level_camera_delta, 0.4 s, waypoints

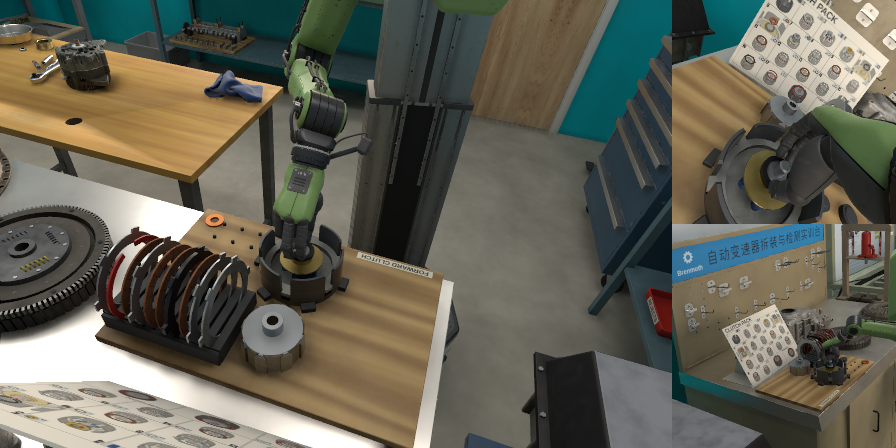R -23 521 532, -1 100 -4, -32 -4 -95, 30, tips 15 25 124, 23 70 125, 6 70 125, -10 40 66. Base. Camera 617, 5 66 75, 100 -7 0

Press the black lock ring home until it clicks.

R501516500500498500504t500497501i500501500m500501500r500500500 B500500500
